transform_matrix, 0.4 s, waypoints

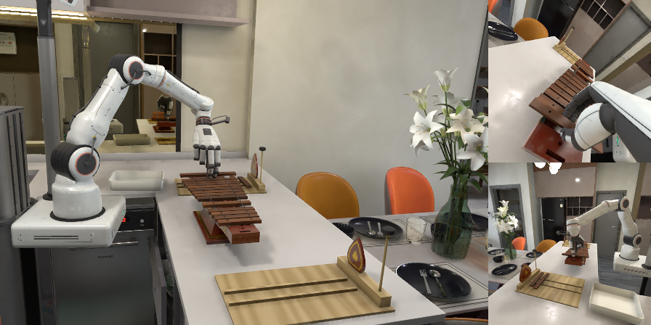R 506 301 144, -2 -2 -100, 17 -98 1, 19, tips 21 46 176, 33 87 178, 9 87 178, -14 61 80, -31 59 73. Base. Camera 444 -1319 589, 12 96 -24, 99 -11 5
matrix: 0.985 0.173 -0.022 0.506 0.173 -0.985 -0.016 0.301 -0.024 0.012 -1.000 0.144; gripper: 0.019; thumb: 0.021 0.046 0.176; index: 0.033 0.087 0.178; middle: 0.009 0.087 0.178; ring: -0.014 0.061 0.080; little: -0.031 0.059 0.073
base: 0.000 0.000 0.000

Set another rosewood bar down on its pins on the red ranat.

matrix: 0.984 0.174 -0.024 0.506 0.174 -0.985 -0.014 0.301 -0.027 0.010 -1.000 0.142; gripper: 0.021; thumb: 0.021 0.045 0.176; index: 0.033 0.089 0.178; middle: 0.009 0.089 0.178; ring: -0.014 0.061 0.079; little: -0.030 0.059 0.073
